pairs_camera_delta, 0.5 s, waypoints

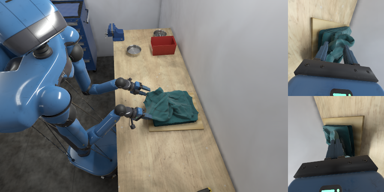R 38 144 1097, 81 25 53, -58 49 64, 4. L 20 -33 1242, 83 26 50, 55 -56 -62, 49. Base. Camera 1991, 3 -58 -81

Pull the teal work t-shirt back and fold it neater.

R: position x=-4 y=+0 z=-2 rotation rx=+0.0 ry=+0.1 rz=+0.0 grip=-4 | L: position x=-6 y=+0 z=-2 rotation rx=+0.1 ry=+0.2 rz=-0.1 grip=+3 | base forward=+0 left=+0 turn_left=+0.0
